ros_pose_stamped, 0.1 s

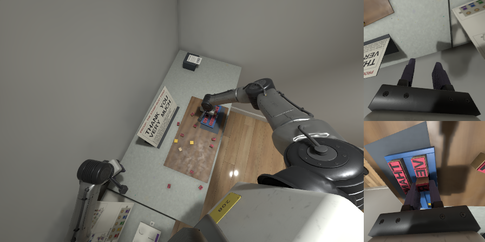R 394 -442 58, -14 -9 -99, 89 42 -16, 23. L 400 190 298, 0 0 -100, 0 100 0, 40. Base. Head -40 69. Camera 203 -36 966, 28 -23 -93, -64 -77 0
right_pose: {position: {x: 0.3943, y: -0.4423, z: 0.0578}, orientation: {x: -0.534, y: -0.842, z: 0.074, w: 0.034}}
right_gripper: {position: 0.0227}
left_pose: {position: {x: 0.3996, y: 0.1900, z: 0.2975}, orientation: {x: -0.001, y: 1.000, z: 0.001, w: 0.000}}
left_gripper: {position: 0.0403}
base: {forward: 0.0000, left: 0.0000, turn_left: 0.000}
head: {pan: -0.694, tilt: 1.199}

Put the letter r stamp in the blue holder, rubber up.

right_pose: {position: {x: 0.3945, y: -0.4418, z: 0.0515}, orientation: {x: -0.534, y: -0.842, z: 0.073, w: 0.034}}
right_gripper: {position: 0.0000}
left_pose: {position: {x: 0.3997, y: 0.1898, z: 0.2976}, orientation: {x: 0.000, y: 1.000, z: 0.000, w: 0.000}}
base: {forward: 0.0000, left: 0.0001, turn_left: 0.000}
